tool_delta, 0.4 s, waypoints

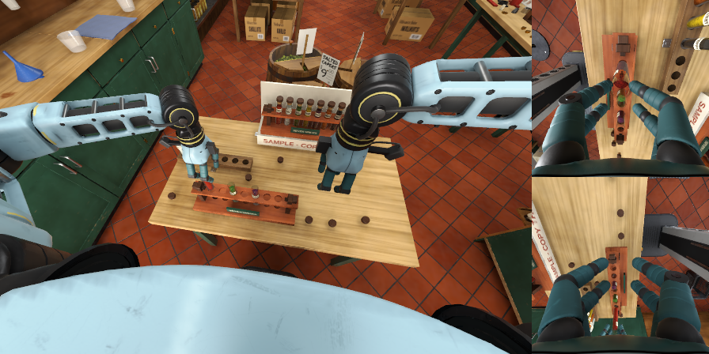R 147 374 218, 0 100 0, -17 0 -98, 30, tips 19 -23 131, 19 23 131, -19 23 131, -19 -23 131. L -175 478 302, 0 100 -5, 14 5 99, 20, tips 19 19 131, 19 -17 132, -19 -26 131, -19 26 131. Base. Head 9 59. Camera 686, 0 86 51, 100 0 0

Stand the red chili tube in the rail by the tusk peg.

R500500500500500500501t500500500i500500500m500499499r500500499 L500501515500500500485t500493498i500511496m500500500r500500500 B500500500 E501500
